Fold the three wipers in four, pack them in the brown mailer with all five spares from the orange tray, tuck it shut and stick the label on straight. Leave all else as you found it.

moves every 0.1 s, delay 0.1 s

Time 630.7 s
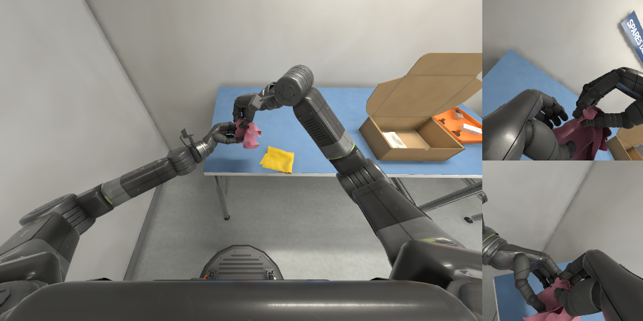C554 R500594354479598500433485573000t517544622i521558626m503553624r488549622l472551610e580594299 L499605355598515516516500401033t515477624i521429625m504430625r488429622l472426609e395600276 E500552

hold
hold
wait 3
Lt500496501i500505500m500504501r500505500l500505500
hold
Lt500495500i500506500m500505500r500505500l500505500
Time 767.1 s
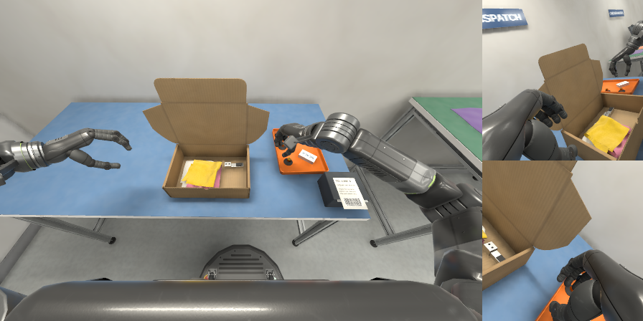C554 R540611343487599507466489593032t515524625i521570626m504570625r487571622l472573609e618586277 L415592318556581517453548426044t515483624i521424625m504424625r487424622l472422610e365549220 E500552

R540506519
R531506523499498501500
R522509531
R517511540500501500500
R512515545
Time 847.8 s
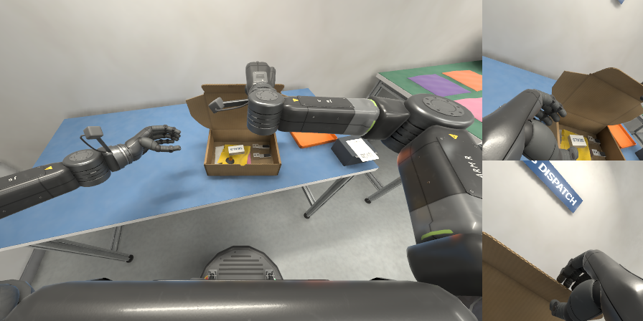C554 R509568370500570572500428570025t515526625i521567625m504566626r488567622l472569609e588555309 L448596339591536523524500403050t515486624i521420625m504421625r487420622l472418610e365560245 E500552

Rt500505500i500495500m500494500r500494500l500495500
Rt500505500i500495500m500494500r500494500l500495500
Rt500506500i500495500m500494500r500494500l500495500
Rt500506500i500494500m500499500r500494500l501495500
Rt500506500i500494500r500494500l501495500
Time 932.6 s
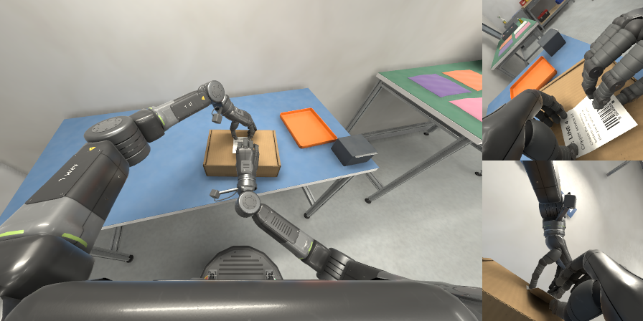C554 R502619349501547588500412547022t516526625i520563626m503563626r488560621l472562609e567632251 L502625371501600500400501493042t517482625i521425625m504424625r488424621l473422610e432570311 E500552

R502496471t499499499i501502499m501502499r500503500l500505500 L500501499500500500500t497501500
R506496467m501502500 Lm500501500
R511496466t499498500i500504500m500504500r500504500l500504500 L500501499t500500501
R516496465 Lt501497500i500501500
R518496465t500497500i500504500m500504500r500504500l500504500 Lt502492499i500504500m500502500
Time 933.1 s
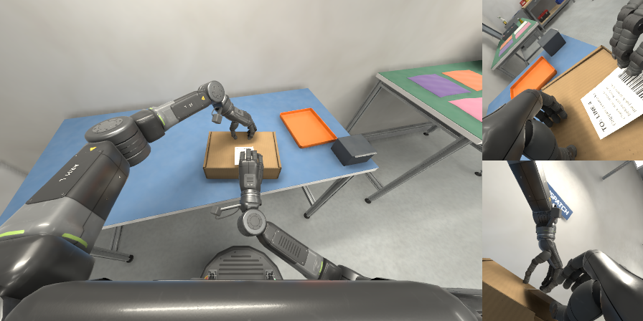C554 R505618334500547588499412547029t515523623i521566625m504566625r488567621l473569609e571633242 L502625372501600500400501493043t514483624i521425625m504424625r488424621l473422610e432570311 E500552

R519496469t500498500e524495479 Lt502490499i500505500
R517497475 Lt501494500i500503500m500503500
R510498486t500500501 Lt500506501i500497500m500500501
R504499494
Rt501501501 Lt500508500m500499500
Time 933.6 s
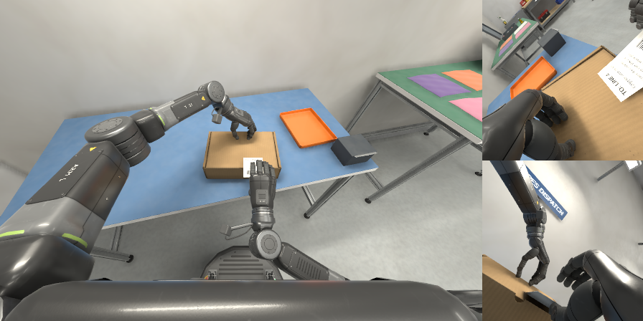C554 R512616322500547588499412547034t514520624i521569625m504570625r488570621l473572609e581631232 L502625372501600500400501493033t515475624i521428625m504425625r488424621l473422610e431570312 E500552

Rt501502500 Lt500506500
hold
Rt500502500 Lm500499500
hold
R499500500
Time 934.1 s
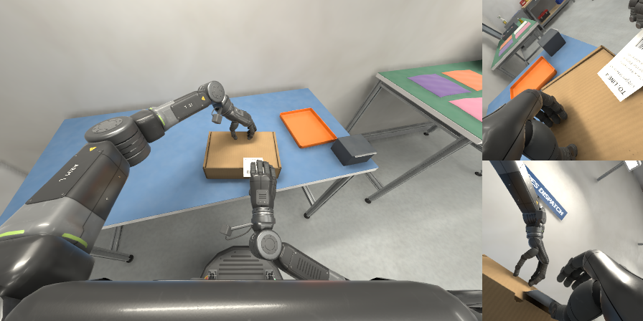C554 R512616322501547588499412547032t515523624i521569625m504570625r488570621l473572609e582631232 L502625372501600500400501493042t515482624i521425625m504425625r488424621l473422610e432570312 E500552

hold
Lt499503501
hold
Lm500499501
Lm500500501
Rt500502500r500496500l500496500 L498500499m500501500
Rt500506499i500498500m500498500r500494500l500494500 L498498499
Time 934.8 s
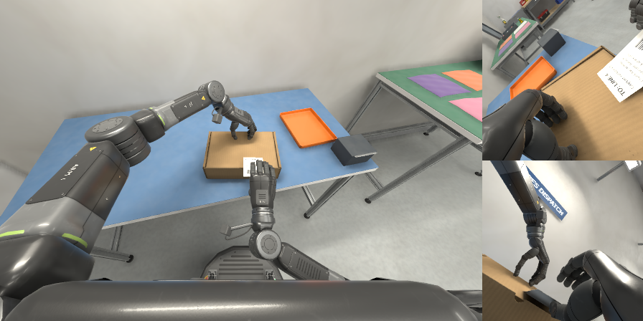C554 R512617322501547588499412547031t515523625i521569625m504570625r488570621l473572609e581631232 L502625372501600500400501493043t515483625i521425625m504424626r488424621l473422610e432570312 E500552

Rt500507499l500495500 L497495499500500501500t500501500
Rt500506499i500498500 L497490499
Rt500504499i500498499m500498499r500498500l500498500 L494487499t500498499
L490486498
Rt500502500i500498500m500498500r500498500l500498500 L485486497
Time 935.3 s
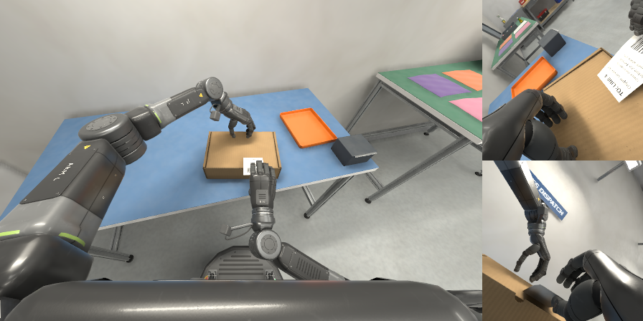C554 R512617322501547588499412547020t515531623i521566624m504567625r488564621l473566609e581631232 L500621371500600500400500493043t515483624i521425625m504425625r488424621l473422610e430568311 E500552

Rt500502500i500498500 L481486495t500499500
Rt500501500i500499500m500499500 L477488495
Rt500501500i500499500 L474490494
Rt500502499i500498500m500498499r500498500l500498500 L473492494
Rt500502500m500498500 L472494494
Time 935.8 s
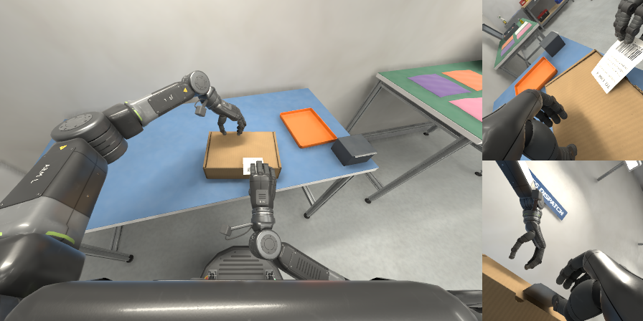C554 R512617322501547588499412547017t516533623i521564624m504565625r488562621l473564609e582631232 L489616369500600500400500493042t515482624i521425625m504425625r488424621l473422610e420566309 E500552

R500498501502500500500t500502500 L474496495
R500495503505500500500i500499500m500499500 L477498495
R500493505508500500500t500502500i500499500m500499500r500499500l500499500 L482500496
R500491505510500500500i500498500m500498500 L486500497
R501491505511500500500r500498500l500498500 L491500499
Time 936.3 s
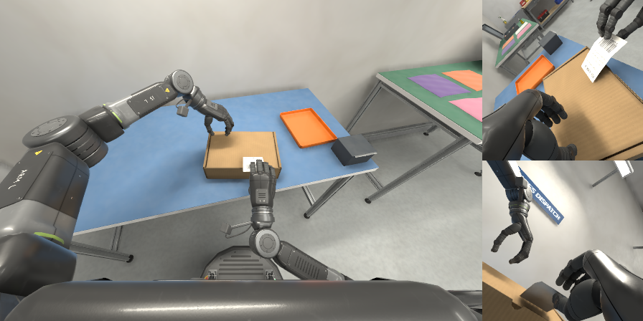C554 R512615324501540591499409540011t516536623i521562624m504563625r488560621l473562609e582631233 L478615367500600500400500493042t515482624i521425625m504425625r488424621l473422610e411565306 E500552

R501491504512500500500t500501500i500498500m500498500 L495499499
R501491504511500500500t500502500r500498500l500498500
R500492503509500500500m500499500
R500494502506500500500i500499500m500499500r500498500l500498500 L500499500
Rt500502500i500498500m500498500
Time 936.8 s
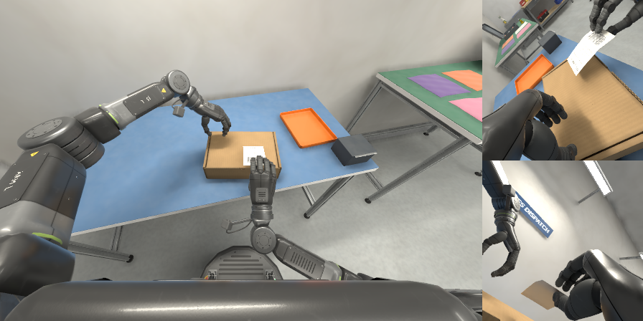C554 R512610326501524597499403524007t516538623i521560624m504560625r488557621l473559609e583630238 L476615367500600500400500493042t515482624i521425625m504425625r488424621l473422610e409565305 E500552

hold
Ri500498500m500498500r500499500l500499500
Rt500502500m500498500r500498500l500498500
Ri500498500
Rm500498500r500498500
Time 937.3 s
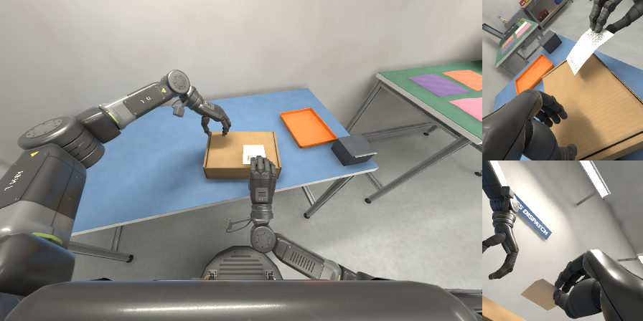C554 R512610326501522597499403522003t516540623i521557624m504558625r488555621l473557609e583630238 L476615367500600500400500493042t515482624i521425625m504425625r488424621l473422610e409565305 E500552

R501499500t500502499i500498500r500498500l500498500
Rm500498500
Ri500498500
hold
Rt500502500r500499500
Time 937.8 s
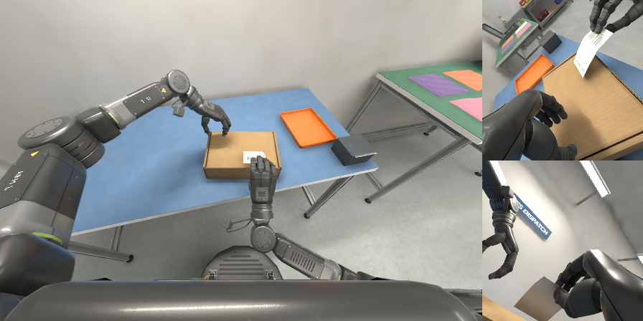C554 R512610326501523597499403523000t516542622i521555625m504555625r488553621l473555609e583630238 L476615367500600500400500493042t515482624i521425625m504425625r488424621l473422610e409565305 E500552

Rl499499500
R500499500
R498498504501499500500t500503499i500498499m500499499r500499500l500499500 L501498499
R496497510501498501500l500499500 L502497499500500499500
R492498518500498501500 L502497499
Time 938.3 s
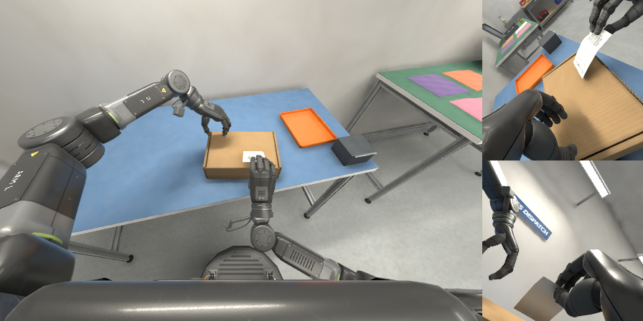C554 R512609328500522598499402522000t516542623i521555625m504555625r488552622l472554609e583630239 L476615367500600500400500493042t515482624i521425625m504425625r488424621l473422610e409565305 E500552

R488499524 L501498499
R486500528e484501523
R486500529m500499500
R487501527
R489502525
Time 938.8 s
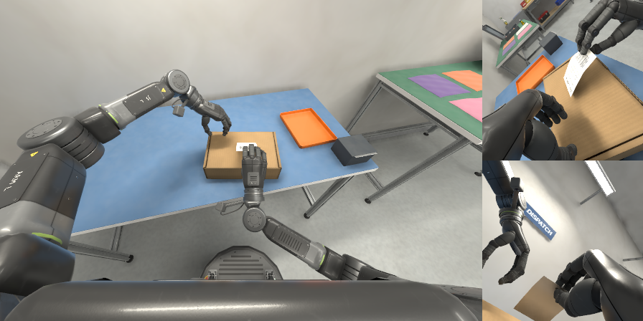C554 R506610340499522598500402522000t516542623i521555625m504555625r488551622l472553609e577631248 L476614367501600500400501493042t515482624i521425625m504425625r488424621l473422610e409565305 E500552

R491503520
R494505516
R497505510 L502498498
R499505506 L504498498
R500504502 L506499498
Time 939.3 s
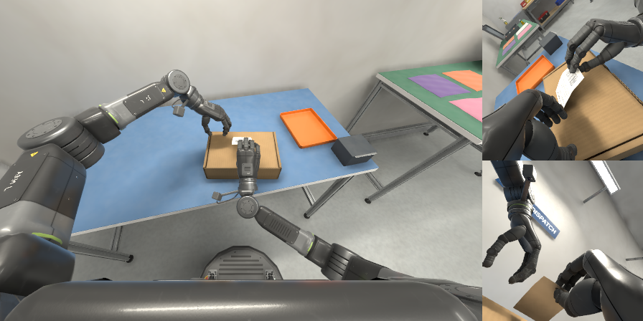C554 R502612349499522597500403522000t516542623i521555625m504555625r488551622l472553609e571631255 L477614366501600500400501493042t515482624i521425625m504425625r488424621l473422610e409565304 E500552

R501504501 L508499498
R501504500 L510499497
R501504499499500500500 L512498497
R501504497497500500500 L514497496
R501504496495500500500 L516497496
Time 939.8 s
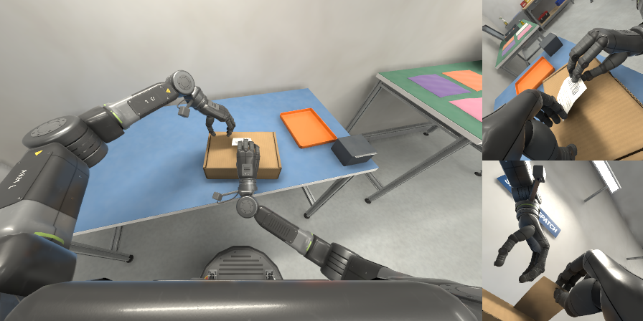C554 R502614350498523597500403523000t516542623i521555625m504555625r488551622l472553609e570631255 L480614366501600500400501493042t515482624i521425625m504425625r488424621l473422610e411565305 E500552

R500504495494500500500 L518498496
R500505495492500500500 L519499495
R500505496491500500500 L520499495
R501506497491500500500 L520500496
R501506497491500500500e500501496 L521501497
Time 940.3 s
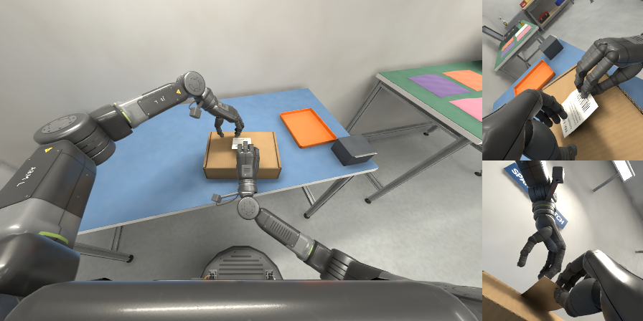C554 R502618348498535594499406535000t516542623i521555625m504555625r488551622l472553609e569632251 L490614364501600500400501493042t515482624i521425625m504425625r488424621l473422610e414565307 E500552

R501505497491500500500 L520503497
R500504497491500500500 L520506497
R500504498492500500500 L517507497
L511505498
hold
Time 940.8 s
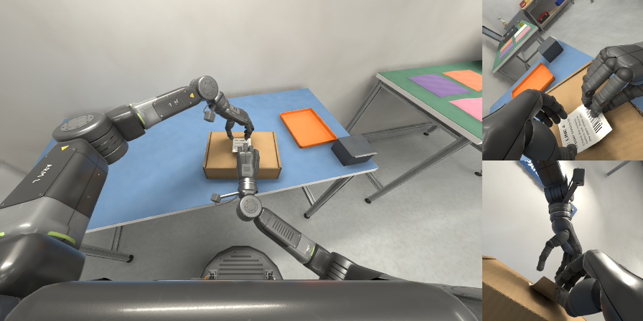C554 R502621347499548587499413548000t516542623i521555625m504555625r488551622l472553609e568632249 L499617363501600500400501493042t515482624i521425625m504425625r488424621l473422610e420566309 E500552

hold
R500499499500500500500 L500499499
hold
L502502499
L505508499500500501500
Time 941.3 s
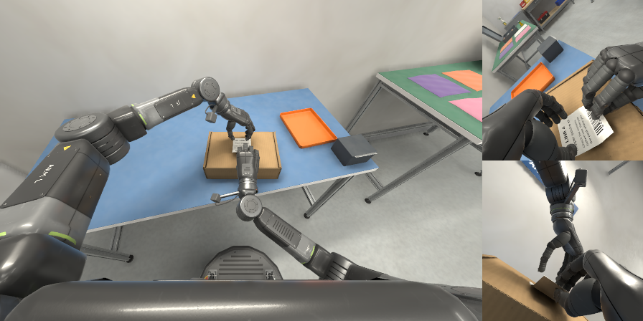C554 R502622347499549587499413549000t516542623i521555625m504555625r488551622l472553609e568632249 L499617363501600500400501493042t515482624i521425625m504425625r488424621l473422610e421566309 E500552

L506512500
L505513500
L503511500
L501510499
L500507499
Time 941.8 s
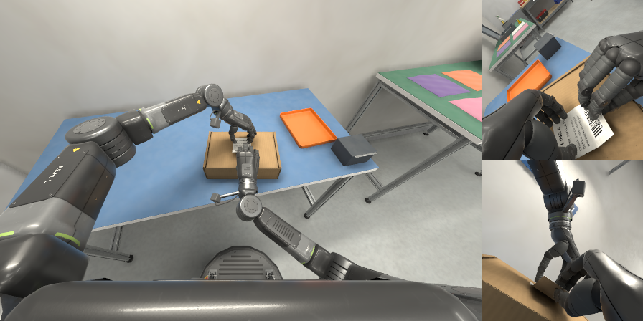C554 R502622347498549587499413549000t516542623i521555625m504555625r488551622l472553609e568632249 L501623364500600500400500493042t515482624i521425625m504425625r488424621l473422610e424569310 E500552

L500503499
hold
hold
hold
L500502499i500499500
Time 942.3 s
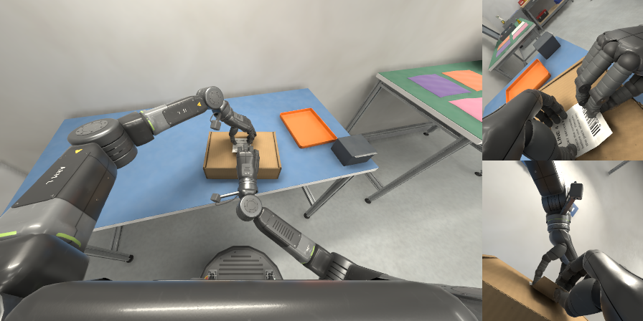C554 R502622347499549587499413549000t516542623i521555625m504555625r488551622l472553609e568632249 L501625364500600500400500493041t515482624i521425625m504425625r488424621l473422610e424570310 E500552

L500505499
L500507499i500499501
Rm500499500 L500508499
L500509499i500498501
hold
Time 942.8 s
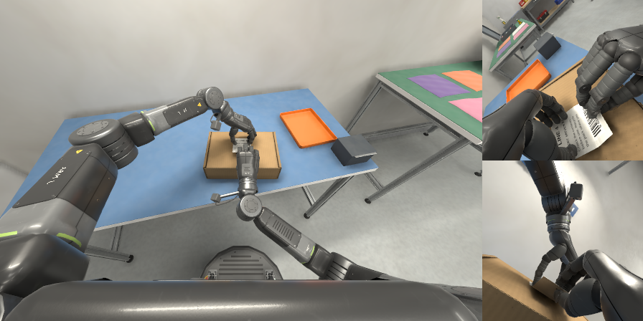C554 R502622347499549587499413549000t516542623i521555625m504555625r488551622l472553609e568632250 L502625364501600500400501493042t515482624i521426625m504425625r488424621l473422610e424570310 E500552

Rt501504499 L499510499
Lt501499500i500496500
L499511499i500496501
hold
Rm500499499 Li500495501
